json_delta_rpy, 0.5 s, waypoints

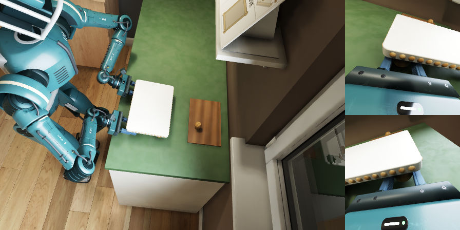R 418 -97 35, 95 1 -33, 1 -100 -2, 44. L 417 123 36, 94 -1 -35, -1 -100 1, 44. Base. Camera 535 -688 1165, 4 52 -85, 99 9 11

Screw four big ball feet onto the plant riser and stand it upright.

{"right": {"position": {"x": -1.1, "y": -1.5, "z": -13.6}, "rotation": {"roll": -0.8, "pitch": 0.5, "yaw": 0.0}, "grip": 0.31}, "left": {"position": {"x": -1.3, "y": 0.7, "z": -11.0}, "rotation": {"roll": -0.4, "pitch": 0.1, "yaw": 0.4}, "grip": 0.31}}
